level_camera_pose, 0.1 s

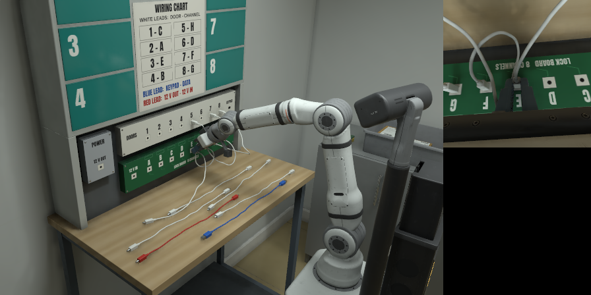R -84 656 1445, -56 69 46, -63 0 -77, 11. Base. Camera 774, 1 41 91, 100 -2 0
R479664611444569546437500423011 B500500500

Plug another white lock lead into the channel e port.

R478664612443567547437500423022
